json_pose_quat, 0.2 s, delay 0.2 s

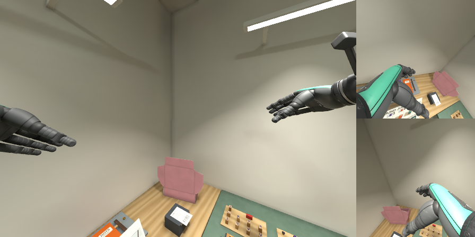R 381 -426 720, 67 43 -60, 67 -70 24, 96, tips 15 -12 123, 21 106 124, 4 106 125, -13 107 122, -28 104 102. L 419 158 664, 40 -68 -61, -80 -58 13, 96, tips 15 12 123, 21 -106 124, 4 -106 125, -13 -107 122, -28 -104 102. Base. Head -16 6. Camera 93 -24 744, 96 -27 -11, -27 -96 0
{"right": {"position": [0.381, -0.426, 0.720], "rotation": [0.060, -0.810, -0.379, -0.444], "gripper": 0.096, "thumb": [0.015, -0.012, 0.123], "index": [0.021, 0.106, 0.124], "middle": [0.004, 0.106, 0.125], "ring": [-0.013, 0.107, 0.122], "little": [-0.028, 0.104, 0.102]}, "left": {"position": [0.419, 0.158, 0.664], "rotation": [0.250, 0.811, -0.381, 0.366], "gripper": 0.096, "thumb": [0.015, 0.012, 0.123], "index": [0.021, -0.106, 0.124], "middle": [0.004, -0.106, 0.125], "ring": [-0.013, -0.107, 0.122], "little": [-0.028, -0.104, 0.102]}, "base": [0.000, 0.000, 0.000], "head": [-0.271, 0.103]}

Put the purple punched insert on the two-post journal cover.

{"right": {"position": [0.380, -0.427, 0.720]}, "left": {"position": [0.417, 0.158, 0.665], "rotation": [0.249, 0.811, -0.381, 0.367]}, "base": [0.046, -0.039, -0.227]}
